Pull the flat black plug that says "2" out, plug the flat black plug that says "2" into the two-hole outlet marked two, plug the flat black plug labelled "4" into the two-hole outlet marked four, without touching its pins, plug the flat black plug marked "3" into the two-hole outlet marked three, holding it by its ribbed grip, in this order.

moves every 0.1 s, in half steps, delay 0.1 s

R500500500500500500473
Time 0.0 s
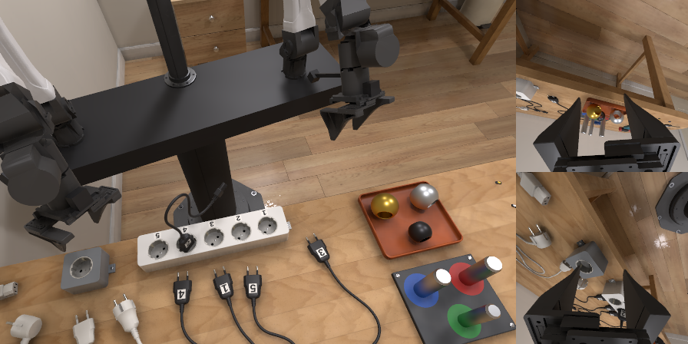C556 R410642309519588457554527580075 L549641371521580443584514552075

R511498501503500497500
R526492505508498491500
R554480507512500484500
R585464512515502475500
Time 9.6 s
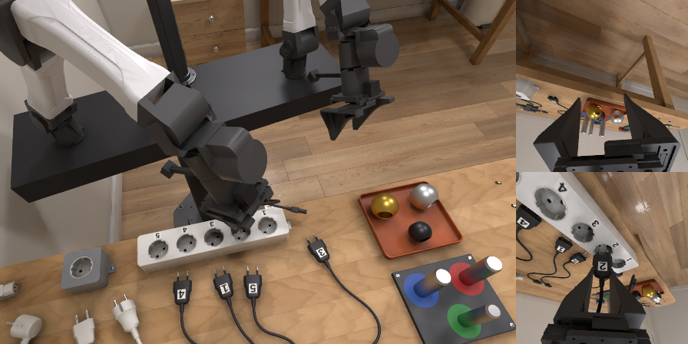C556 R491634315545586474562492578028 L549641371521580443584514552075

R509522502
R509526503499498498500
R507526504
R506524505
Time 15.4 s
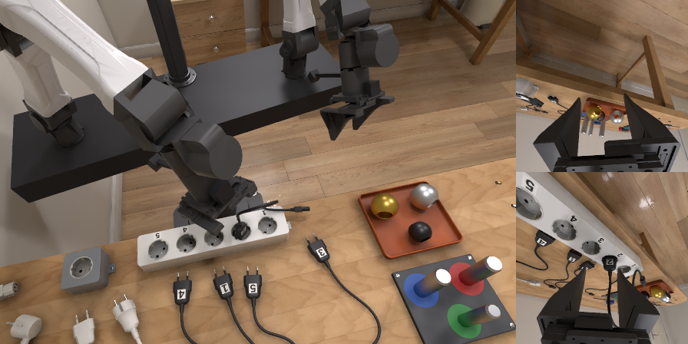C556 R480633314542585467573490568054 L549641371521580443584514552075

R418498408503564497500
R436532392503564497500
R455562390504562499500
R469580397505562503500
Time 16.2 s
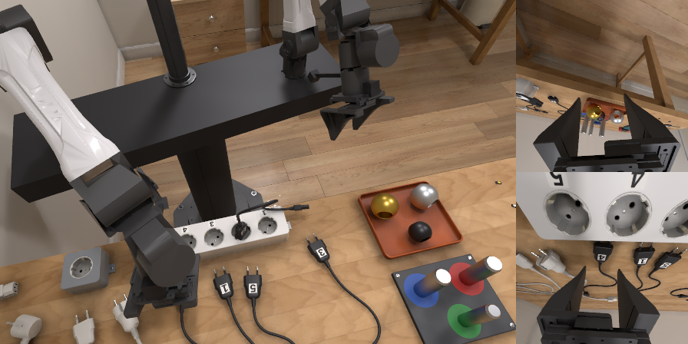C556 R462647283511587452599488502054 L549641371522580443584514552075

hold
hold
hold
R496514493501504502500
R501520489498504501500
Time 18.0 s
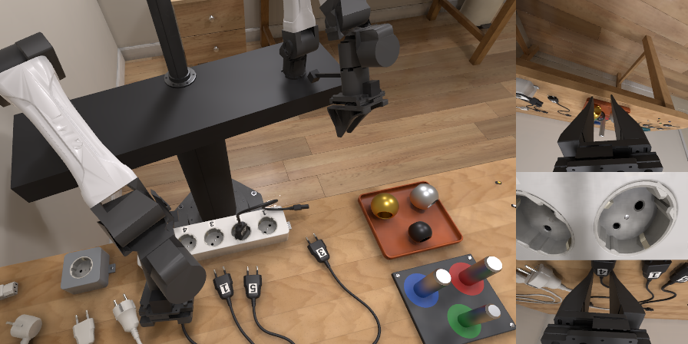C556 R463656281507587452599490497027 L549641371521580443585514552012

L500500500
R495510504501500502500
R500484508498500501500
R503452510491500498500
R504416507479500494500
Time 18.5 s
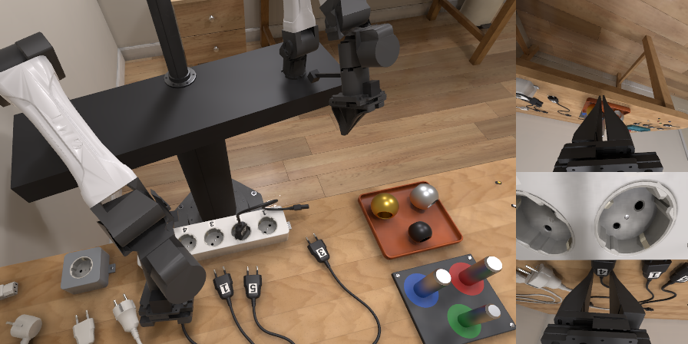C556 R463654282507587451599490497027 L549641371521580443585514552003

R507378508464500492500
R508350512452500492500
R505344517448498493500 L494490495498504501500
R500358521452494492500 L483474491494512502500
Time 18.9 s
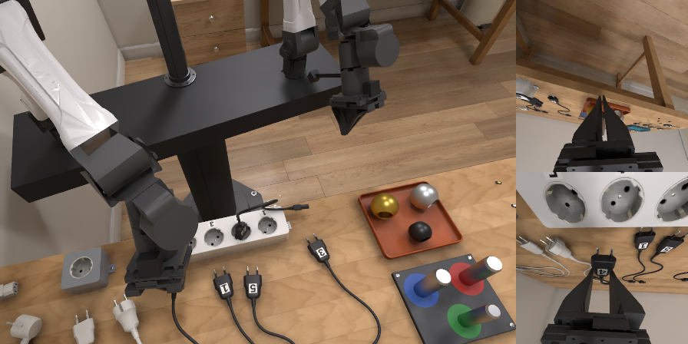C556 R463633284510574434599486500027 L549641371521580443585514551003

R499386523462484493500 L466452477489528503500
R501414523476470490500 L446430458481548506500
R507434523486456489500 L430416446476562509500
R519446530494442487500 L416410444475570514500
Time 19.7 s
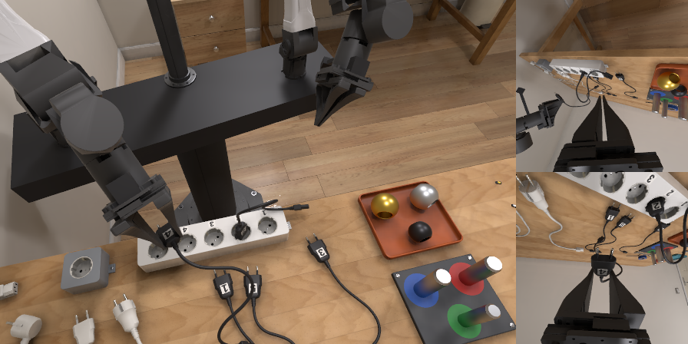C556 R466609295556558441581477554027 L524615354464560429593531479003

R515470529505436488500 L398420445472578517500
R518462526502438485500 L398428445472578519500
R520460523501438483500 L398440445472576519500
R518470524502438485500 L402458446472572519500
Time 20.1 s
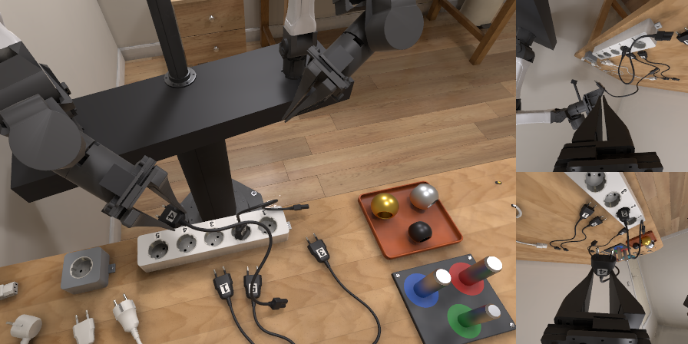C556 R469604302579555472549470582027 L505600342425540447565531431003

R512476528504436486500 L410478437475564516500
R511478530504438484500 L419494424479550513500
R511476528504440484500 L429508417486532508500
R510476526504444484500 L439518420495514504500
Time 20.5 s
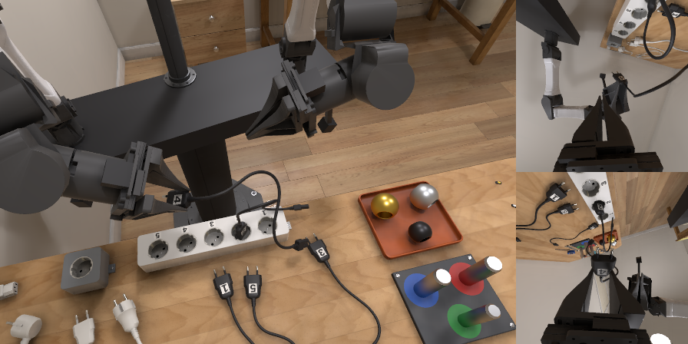C556 R471601308588547509509465593027 L489595328407526474532520407003

R510478520502454487500 L452522429502504501500
R510484518503466489500 L462520443504500501500
R506490513504478493500 L473512458
R504496507 L482502474
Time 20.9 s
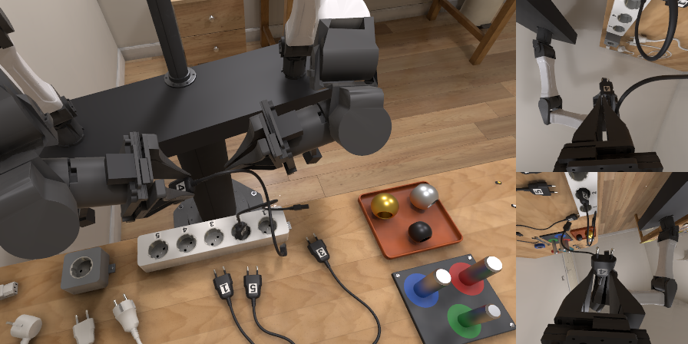C556 R472598312584542534480466592027 L481599316406525476529523407003

hold
hold
L491500490
hold
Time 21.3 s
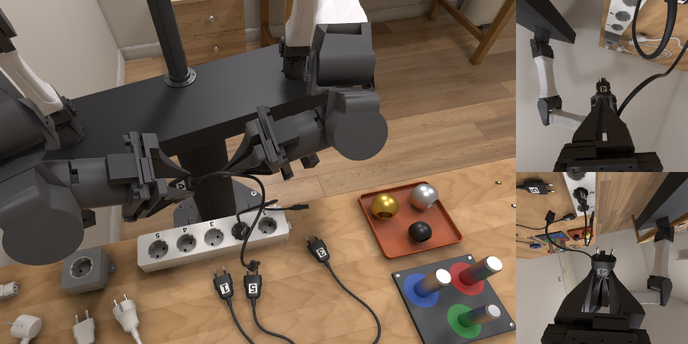C556 R472598313584542535479465591027 L481599315406525477529522407003

hold
hold
hold
hold
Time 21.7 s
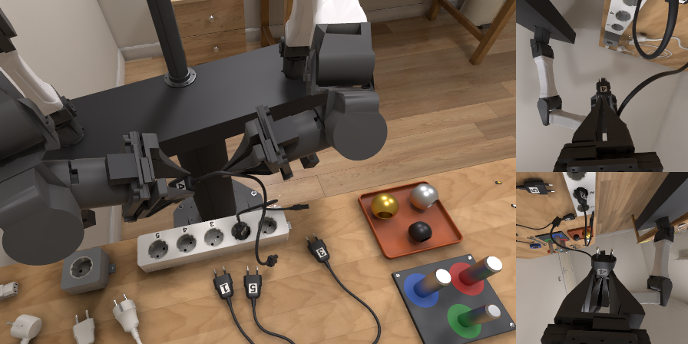C556 R472598313584542535479465591027 L481599315406525477529522407003

hold
hold
hold
hold
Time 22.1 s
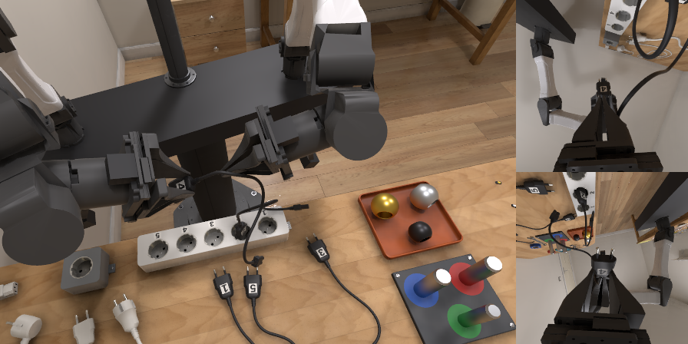C556 R472598312584542535479465591027 L481599315406525477529522407003

hold
hold
hold
hold
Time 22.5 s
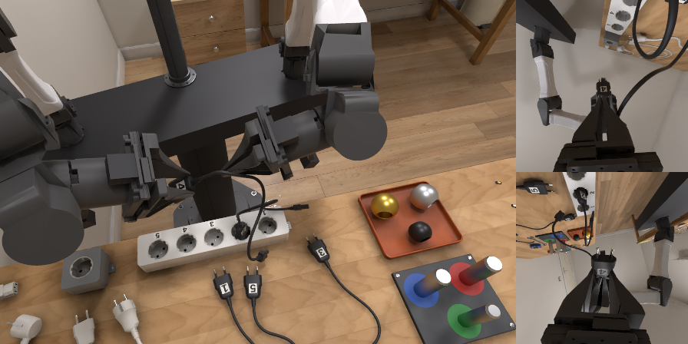C556 R472598312584542535479465591027 L481599315406525477529522407003

hold
hold
hold
hold
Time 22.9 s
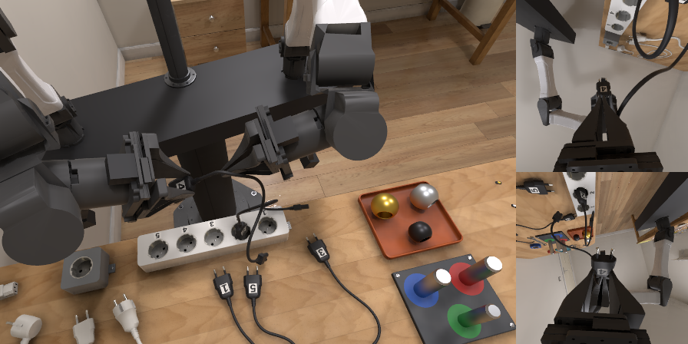C556 R472598312584542535479465591027 L481599315406525477529522407003

hold
hold
hold
hold
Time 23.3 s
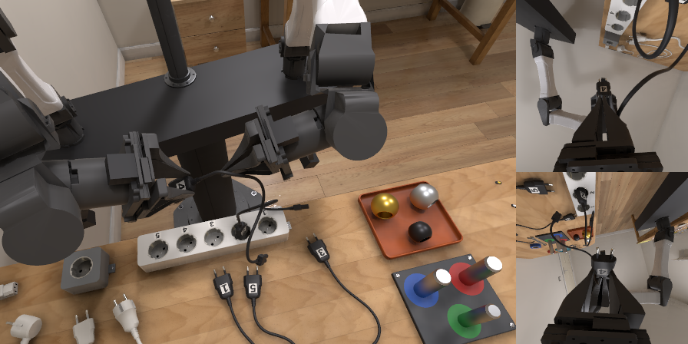C556 R472598312584542535479465591027 L481599315406525477529522407003

hold
hold
hold
hold
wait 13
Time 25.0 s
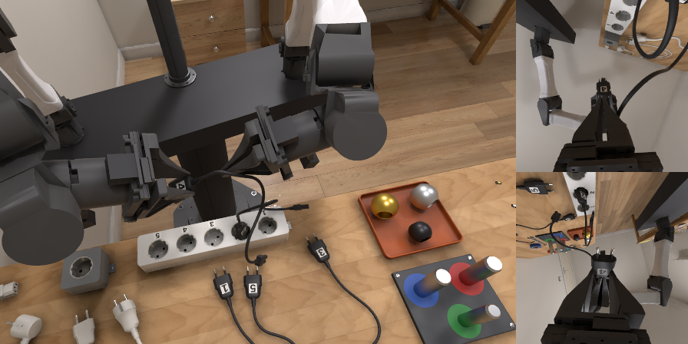C556 R472598312584542535479465591027 L480599315406525477529522407003

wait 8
R504492505503498495509 L489496491496502501500
R504490505501498496500 L484492488495504504500
R504490507501498496500 L476484482492506507500
R502490506501498496509 L468476476490510509500
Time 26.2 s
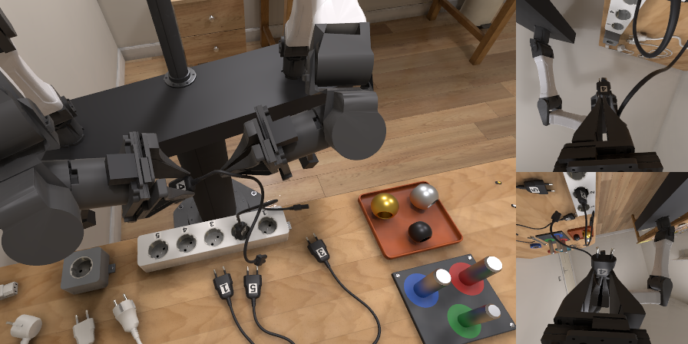C556 R472597312584542535479465591028 L480599314406524477529522407003

R504492507 L461468474490510507500
R505494509 L461466476491506505500
R505492509 L463468480
R505490509 L465476481
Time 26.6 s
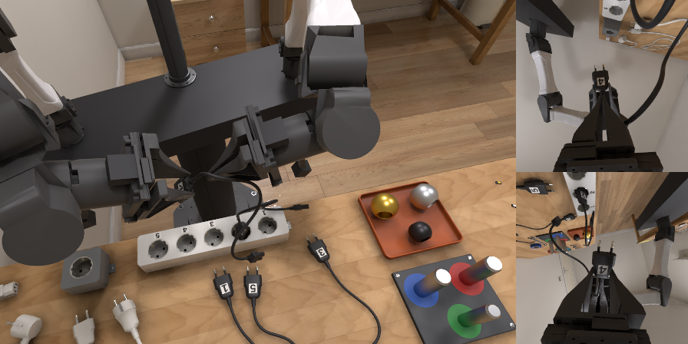C556 R472598312584542535479465591029 L475594310404520479525518405003

R505486509500496494500 L467484481
L467488481500500500500
R504484507 L465492481
R504484507 L466496483
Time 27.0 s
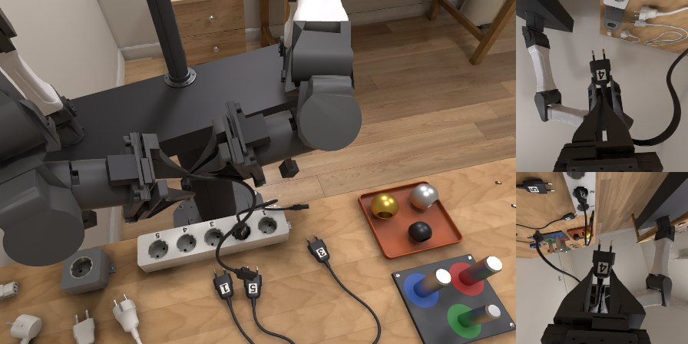C556 R473598313584541535479465591029 L470590308404519480524519405003

R504482507498498494500 L473496485
L481496485496498499500
L485496486
hold
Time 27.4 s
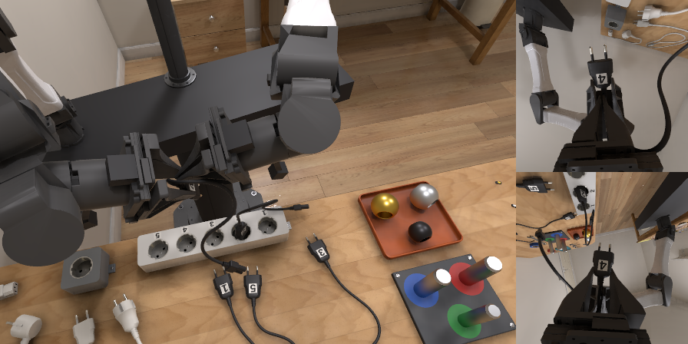C556 R473597312584541535479465591028 L466590307404520480524521405003

hold
hold
hold
hold
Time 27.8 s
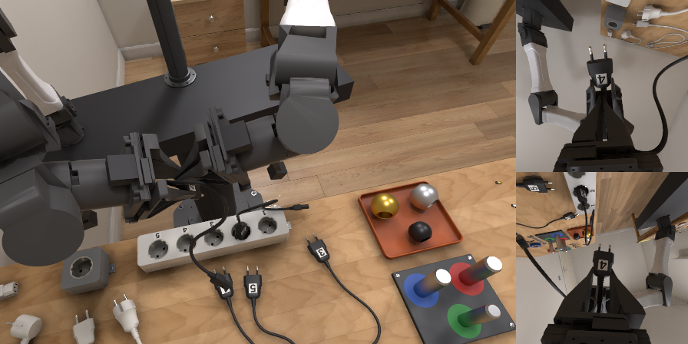C556 R473597312584541535479465591028 L465590307404520480524521405003

hold
hold
hold
hold
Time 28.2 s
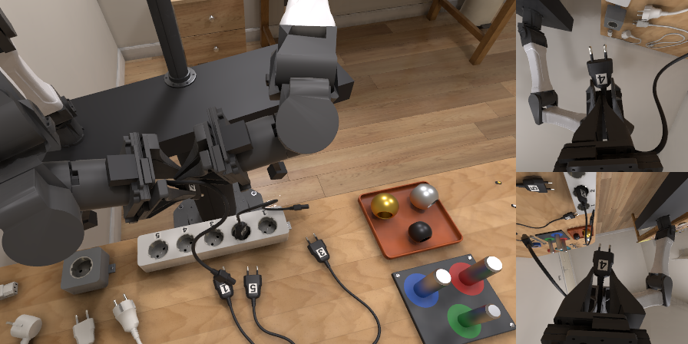C556 R473597312584541535479465591028 L465590307404520480524521405003

hold
hold
hold
hold
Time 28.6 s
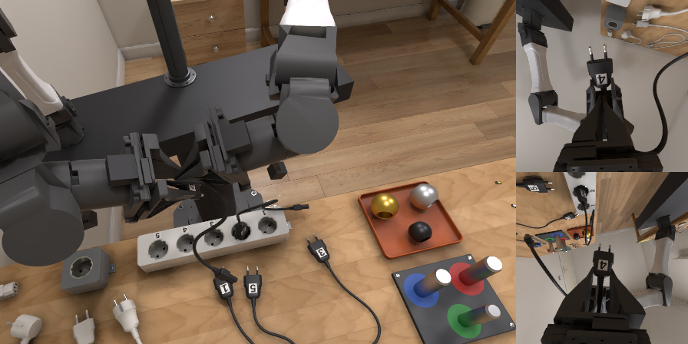C556 R473597312584541535479465591028 L465590307404520480524521405003

hold
hold
R502484508500498494505
L493494492
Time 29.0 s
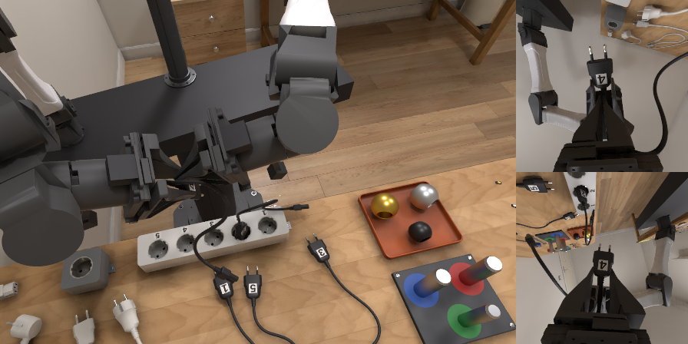C556 R473597312584541535479465591028 L465590307404520480524521405003

L512482498
R502486508499500496500 L536470508
R499490504496506499500 L563476523497498497500
R496500499491514505500 L593484533502490493500
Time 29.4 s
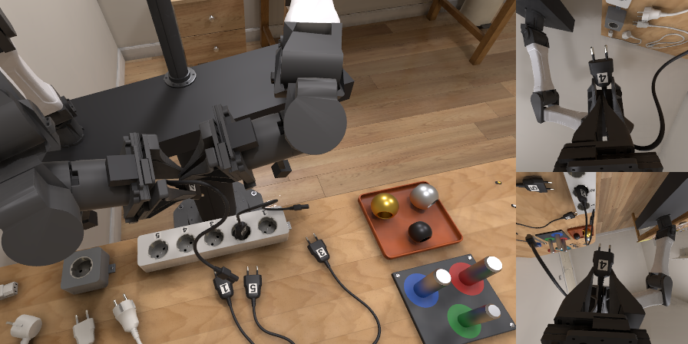C556 R473597312585541535480465591028 L469590308404521480525521405003

R493514496487526512500 L615490543502476485500
R490526495484538517500 L621498556503466476500
R485538492481548520500 L619508569505458469500
R482546489477554521500 L614516574509454466500
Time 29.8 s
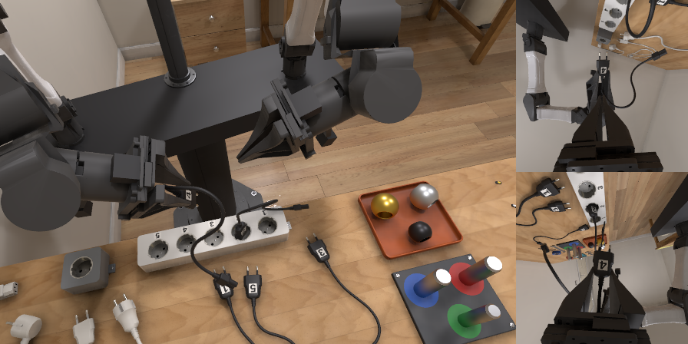C556 R471603311584552514502470595028 L491590316412533464543520412003

R481554487478556523500 L613522579511452467500
R484562488480554523500 L616522580511452467500
R486576488484552524500 L618524580511452467500
R486586489487546520500 L615524578511454467500
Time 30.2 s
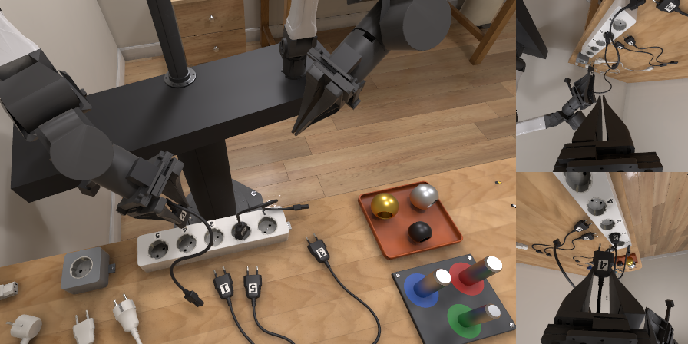C556 R467616309572566478541486590027 L513594331437553443572513432003

R491576490489532514500 L615526578511454467500
R498566492492518509500 L615528583512456469500
R501552498 L610526582510460472500
R501540504 L599522573509466474500
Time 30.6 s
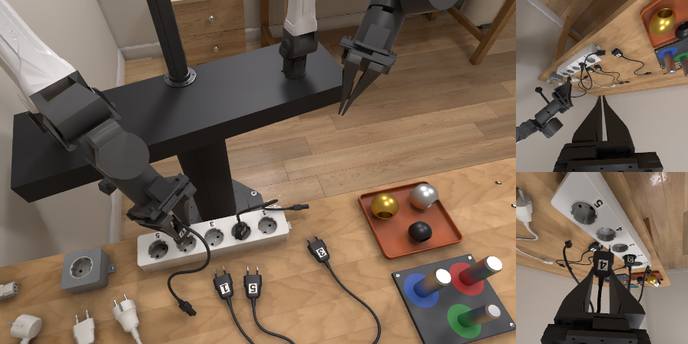C556 R465630307560570460559496581028 L538599347472569433592499461003

R501524504501502502500 L573516555507474481500
L548512540507482488500
L524508524504492493500
L510504514
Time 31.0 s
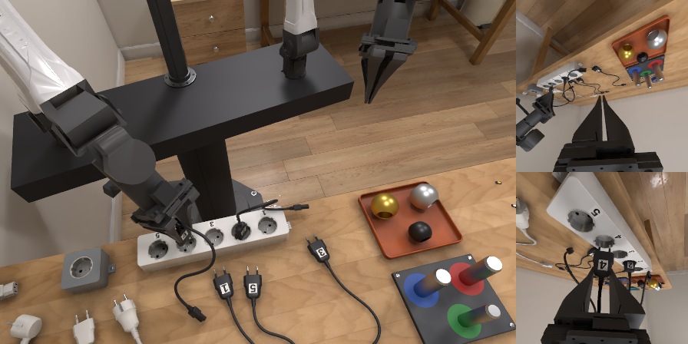C556 R465632307559570460559496581027 L549601354487573433596491472003

hold
hold
hold
hold
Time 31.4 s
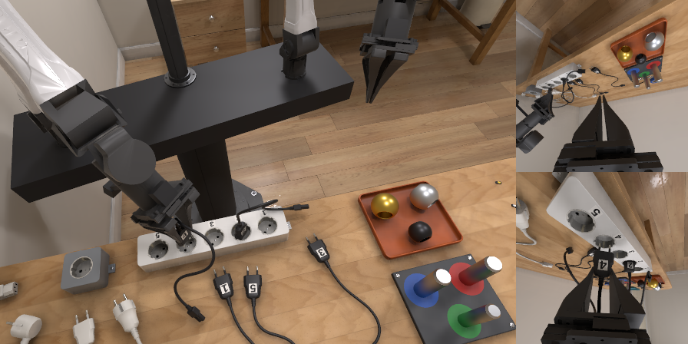C556 R465632308559570460559496581027 L549601355487573433596491472003

R502512499
R501516498
R500522500
R498526501
R498530501499504502500
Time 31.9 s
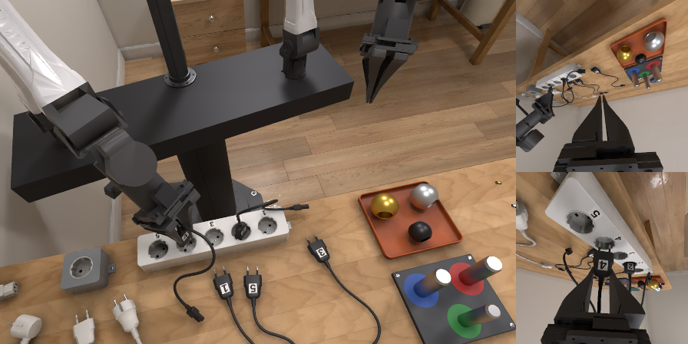C556 R465634307559570460559496581027 L549601355487573433596491472003

R498532501
R491538505504502505500
R486542510507502508500
R488536514
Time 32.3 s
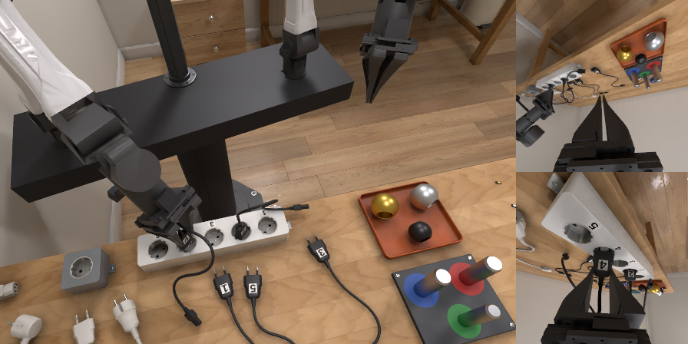C556 R465638307558571460560497580028 L549601355487573433596491472003

R486532510
hold
hold
hold
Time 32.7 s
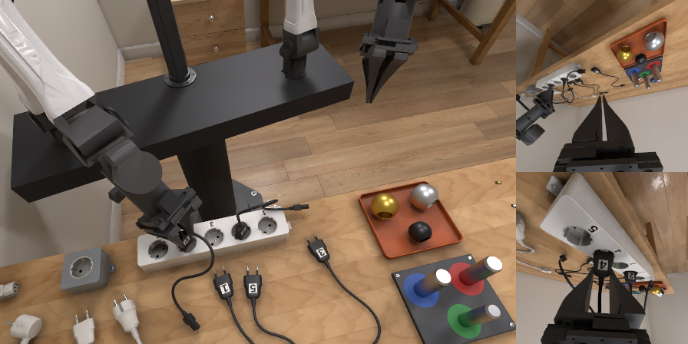C556 R465639308558571460560497580027 L549601355487573433596491472003

hold
R479544519510502514500
R470556524513502517500
R463562530515500523500
R458570535518500526500
R449580540522502531500
